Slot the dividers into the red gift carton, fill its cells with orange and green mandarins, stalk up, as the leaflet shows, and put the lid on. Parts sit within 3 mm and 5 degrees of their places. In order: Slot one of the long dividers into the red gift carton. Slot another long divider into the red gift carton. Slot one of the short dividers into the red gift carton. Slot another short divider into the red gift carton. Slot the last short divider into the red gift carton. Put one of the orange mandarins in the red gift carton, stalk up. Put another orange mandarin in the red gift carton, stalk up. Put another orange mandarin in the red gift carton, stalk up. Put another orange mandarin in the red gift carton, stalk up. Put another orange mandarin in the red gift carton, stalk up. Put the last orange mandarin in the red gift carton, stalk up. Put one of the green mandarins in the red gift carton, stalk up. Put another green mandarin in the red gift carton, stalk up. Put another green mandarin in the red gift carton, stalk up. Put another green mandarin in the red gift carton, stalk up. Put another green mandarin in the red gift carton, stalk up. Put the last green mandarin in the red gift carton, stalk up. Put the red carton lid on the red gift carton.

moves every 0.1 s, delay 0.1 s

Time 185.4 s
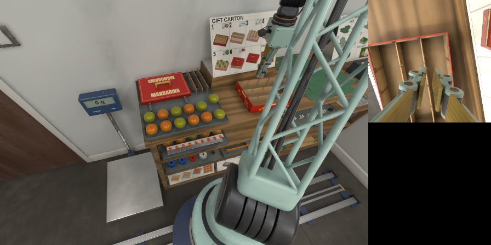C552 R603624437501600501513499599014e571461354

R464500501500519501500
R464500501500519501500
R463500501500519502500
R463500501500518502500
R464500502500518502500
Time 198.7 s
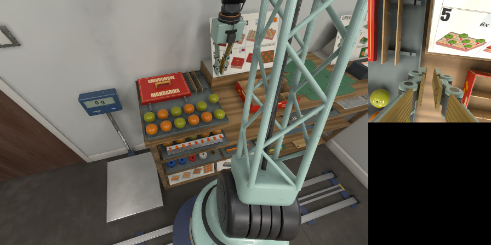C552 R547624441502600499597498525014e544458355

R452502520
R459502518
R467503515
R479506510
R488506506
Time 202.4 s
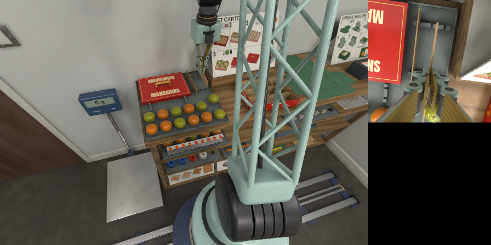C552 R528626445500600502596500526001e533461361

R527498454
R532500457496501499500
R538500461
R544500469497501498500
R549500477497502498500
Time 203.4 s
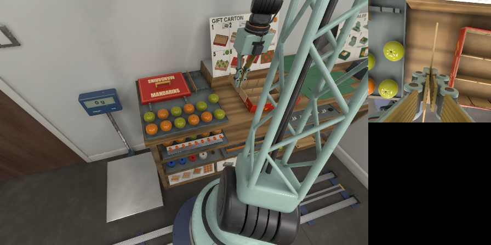C552 R573625417498600496598502522001e555452343

R554500514499502497500
R553501515499502497500
R553501514499501497500
R552503515
R550505514500501497500
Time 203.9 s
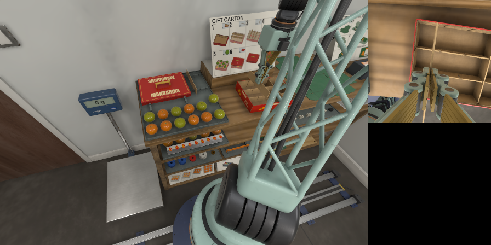C552 R602625424499600494598502519001e570458350

R542508512500501497500
R532509509
R520510506
R511509503
R504506502
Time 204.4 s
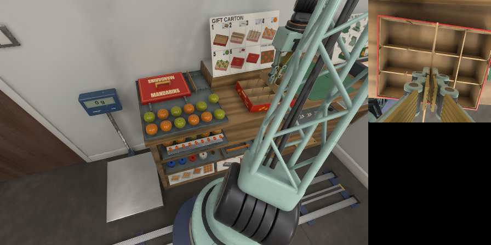C552 R620630428500600493598501518001e581465356

hold
hold
hold
R501502501
R501504501
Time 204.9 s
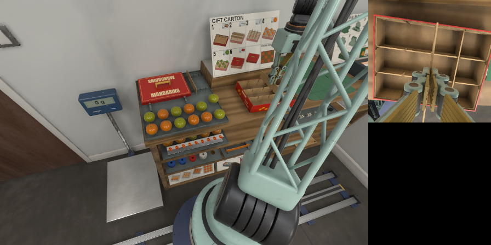C552 R620630429502600493598500519001e581465357

R500506500
R500507500
R500508500
R500509500
R500507501
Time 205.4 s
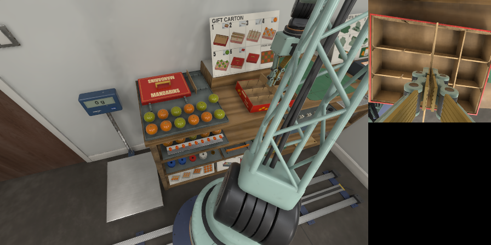C552 R620634429501600493598500519001e582466359

R500506503
R500506502501500500500
R500508500502500500500
R500510498503500501500
R500513498504500501500
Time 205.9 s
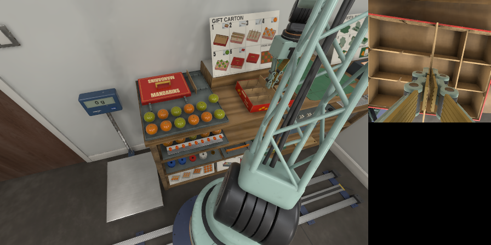C552 R620638429501600495598500519001e583468361

R501514498504500501500
R500514498504500500500
R500513499
R500512499501500500500
R500510500
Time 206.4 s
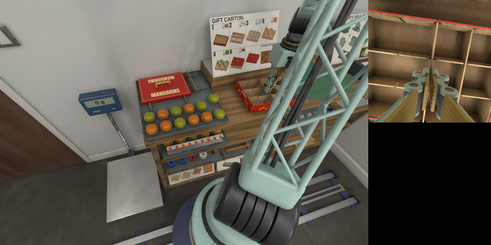C552 R621646428500600500598500519001e586469362

R500507500
R500504500
hold
hold
R500502500500500500510
R500502500500500500508
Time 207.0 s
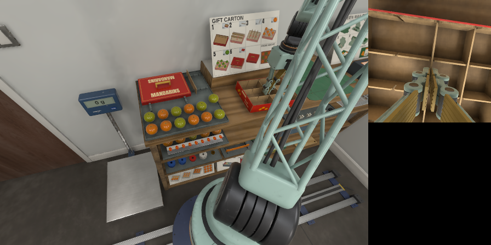C552 R621648428500600500598500519001e587471363

hold
hold
R500499500
hold
hold
R500492500
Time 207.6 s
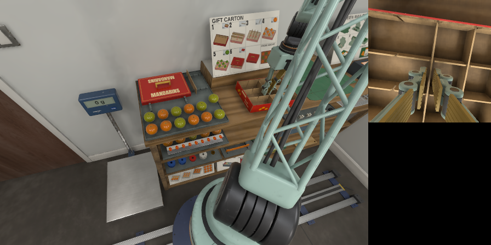C552 R621649428500600500598500519014e587471364

R500482500
R499470500
R497464501
R489461502
R479465504
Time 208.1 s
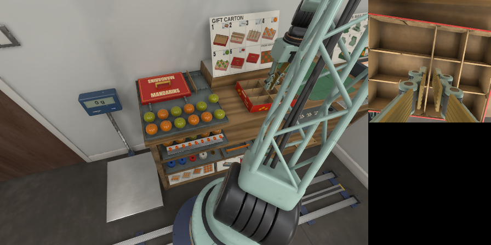C552 R620637428500600501598499519014e583465357

R466474507499499500500
R456483509
R449492510499498501500
R447497510
R447500510
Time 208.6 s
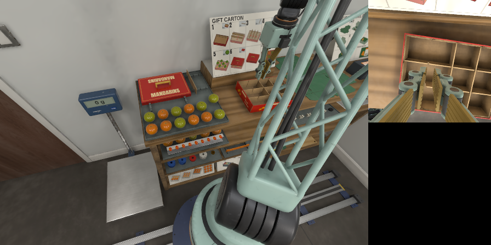C552 R601624432501600501598499520014e569459351

R446501510500498502500
R447501510500498502500
R446501511500498502500
R446500511
R447500510500499502500
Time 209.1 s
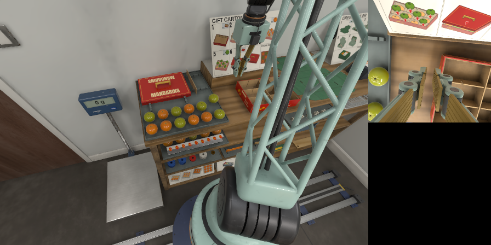C552 R572624438502600500597498523014e555458354

R447501510500498502500
R446502510
R446501510
R447501510500499503500
R448502510500498503500
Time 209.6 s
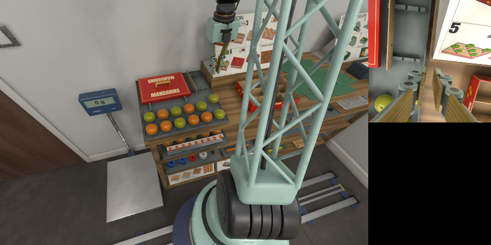C552 R543624444502600500597498525014e540459357

R450502510
R458503509
R467504507
R478505505
R487505502
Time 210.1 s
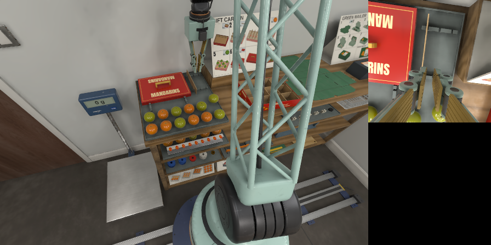C552 R519625448502600500597499526014e529462361

R495503501
R498501500
hold
hold
R499508504
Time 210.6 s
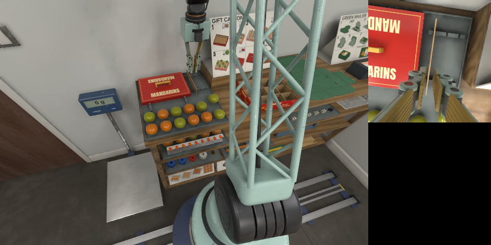C552 R515626449500600500596500526014e527463362

R498517508
R497526512
R497529511
R498530508
R499527504
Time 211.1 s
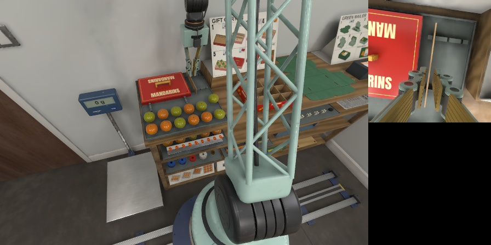C552 R514636453500600499596500526014e526469371

R500520501
R500513501
R500506500
hold
hold
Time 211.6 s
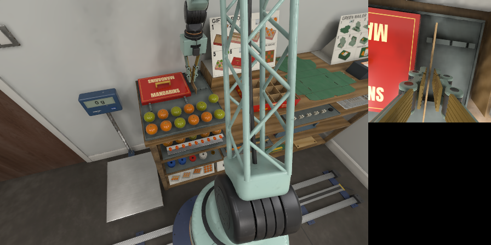C552 R514646454500600499596500526014e525473377

R500500500
R500501500500499500486
hold
R500500500
hold
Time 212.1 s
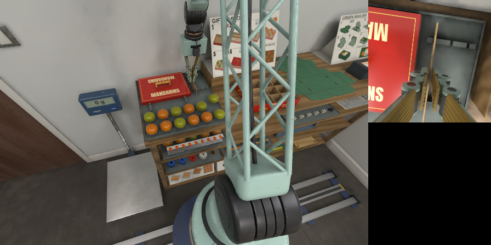C552 R514646454500600500596500527002e525473377

hold
hold
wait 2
R500492500
R500482500
R500471499
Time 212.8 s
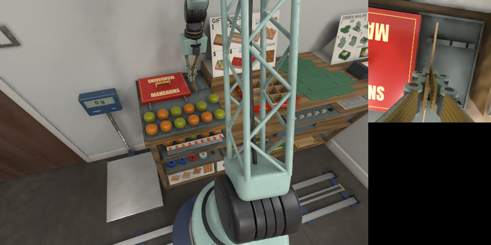C552 R514643454500600500596500527001e525473376

R501466497
R506468489
R512474480499501500500
R519482467
R523488459498501499500
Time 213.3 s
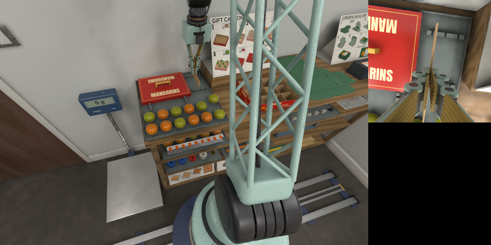C552 R517628448500600501596500526001e528463363

R527495456498501499500
R530498457497502499500
R537499462496502499500
R543500470
R548501479497501498500
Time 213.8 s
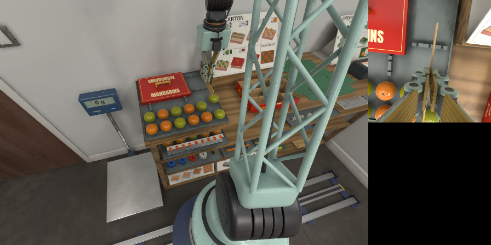C552 R534625426499600500597501524001e537454347

R551501486497502498500
R554500494
R555500499497501497500
R554500503498501497500
R554501507498501497500
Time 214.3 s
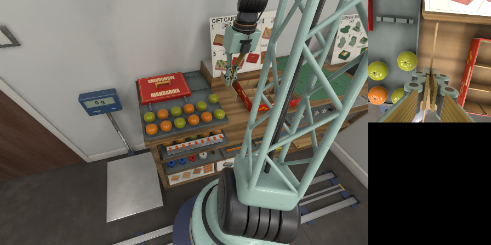C552 R563625420499600496598502521001e550453345

R554501507498502497500
R554502509
R553502508499501497500
R550505508
R542507507500501497500
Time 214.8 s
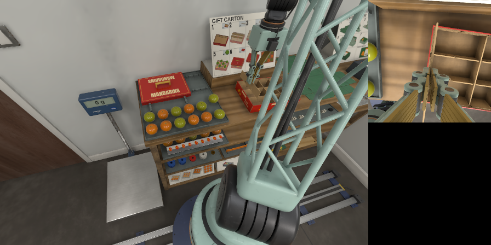C552 R591626424499600493598502519001e564457350

R533509505
R520510504
R510509503
R503505502
R501502501
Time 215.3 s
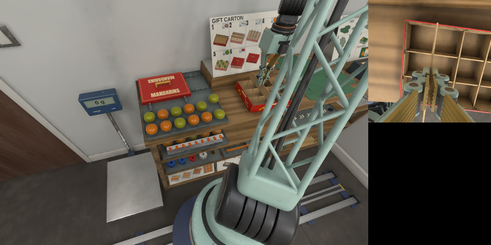C552 R604630426501600493598501518001e572461355

hold
hold
R500502500
R500504500
R500506500
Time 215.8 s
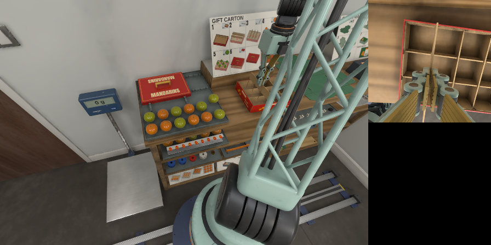C552 R604631426501600494598500518001e572461355

R500507500
R500508500
R500508500
R500507501
R500506503
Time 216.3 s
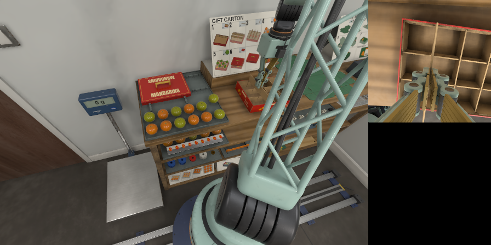C552 R604635426501600493598500518001e573463357

R500507502501500500500
R500508500502500500500
R500511498503500501500
R500512498504500501500
R501514498504500501500
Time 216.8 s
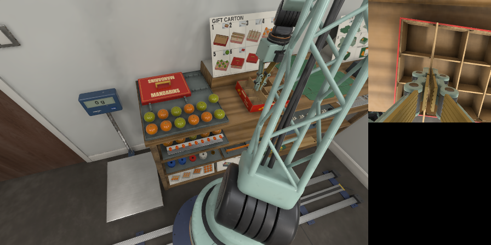C552 R604640426501600496598500518001e574465359

R501514498504500500500
R501513499
R499512499
R500511500
R500507500
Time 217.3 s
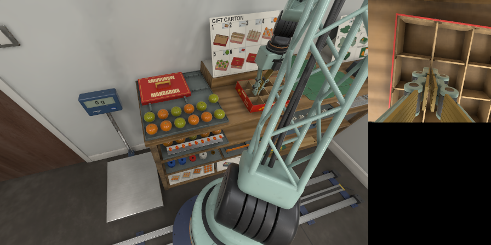C552 R604647425500600500598499518001e577466361

R500503500
hold
R500501500
hold
hold
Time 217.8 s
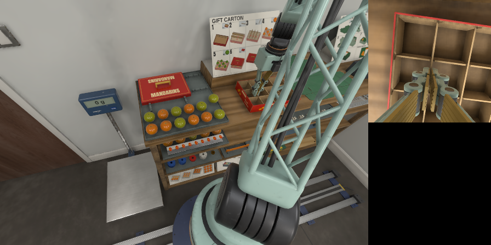C552 R604648425501600500598499518001e577467363

hold
hold
R500500500
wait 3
R500500500500500500510
R500500500500500500508
hold
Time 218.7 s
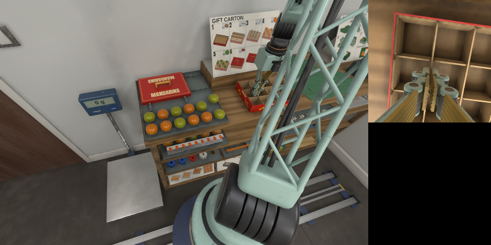C552 R604648425500600501598499518005e577467362

hold
hold
hold
R500493500500500500540
R500484500499500500540
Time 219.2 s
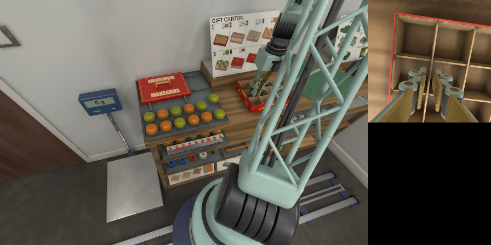C552 R604648425500600500598499518014e577467362

R499475499499500500540
R496471498500499500540
R485472491500495501531
R475479485500490501500
R470488481499486500500
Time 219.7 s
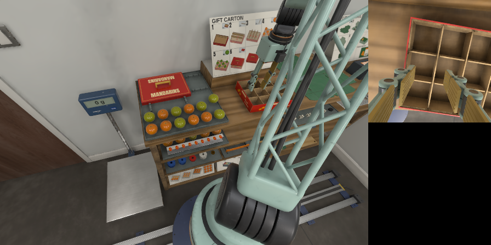C552 R600635423500600501597500523062e572460353

R468494480499483500500
R468498481499482501500
R468499480499482501500
R469500481499482501500
R469500481499482501500
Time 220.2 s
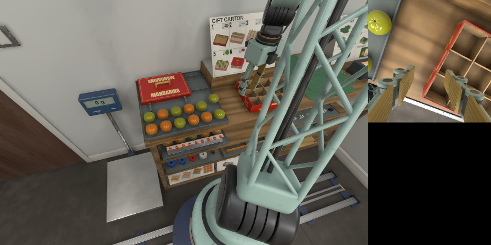C552 R582632412501600501584498553062e562454344

R469500481499483502500
R468500480499483502500
R468500480499482501500
R469500481499482501500
R469500480499482502500
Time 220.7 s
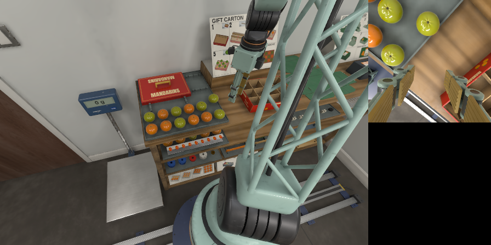C552 R565632401502600501562498579062e552449337

R469501481499483502500
R468500480499482502500
R468501480499482502500
R468503480499483502500
R467503481499484502500
